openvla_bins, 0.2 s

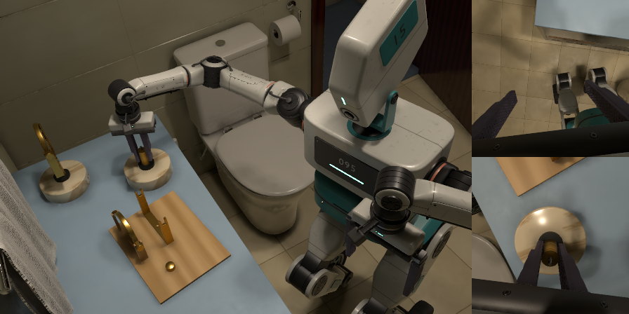R -290 -1 1559, 11 69 72, -99 8 7, 27. L 297 232 1024, 10 69 72, -70 -46 55, 128. Base. Camera 1928, -11 -69 -72

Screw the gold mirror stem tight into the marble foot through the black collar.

128 128 128 137 186 188 73 128 128 128 128 128 128 255 128 128 128
